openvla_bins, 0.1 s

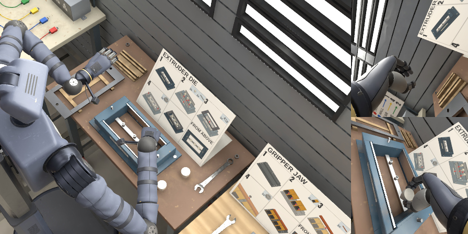R -121 112 1953, -6 50 87, 9 -86 50, 30, tips 14 24 124, 24 69 125, 6 69 125, -10 41 58, -21 41 53. L -269 -239 1988, 24 -38 89, -74 53 42, 20, tips 15 -29 124, 21 -64 125, 4 -64 125, -12 -65 121, -28 -66 109. Base. Camera 2677, 6 -49 -87

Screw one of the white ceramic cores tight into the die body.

128 128 128 127 139 148 41 127 121 130 129 132 129 128 132 130 128 128 128 128 128 128 128 128 128 128 128 128 53 128 128 128 128 128 128 128 128 128 128 128 128 128 128 128 128 128 128
